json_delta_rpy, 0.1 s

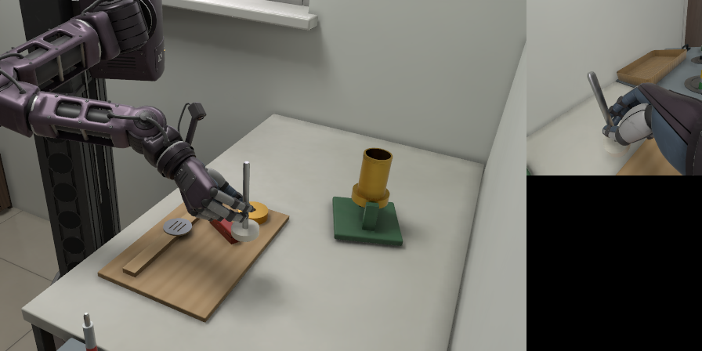R 338 -548 140, 83 8 -55, 9 -100 0, 5, tips 13 30 104, 19 47 105, 5 48 105, -8 34 49, -18 33 44. Base. Camera 335 -1200 569, 4 87 -49, 100 -1 6

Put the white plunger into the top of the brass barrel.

{"arm": {"position": {"x": 16.4, "y": 11.4, "z": 9.3}, "rotation": {"roll": -0.1, "pitch": 0.3, "yaw": 3.1}, "grip": 0.00, "ring": {"ring_x": 0.1, "ring_y": 0.4, "ring_z": -1.0}}}
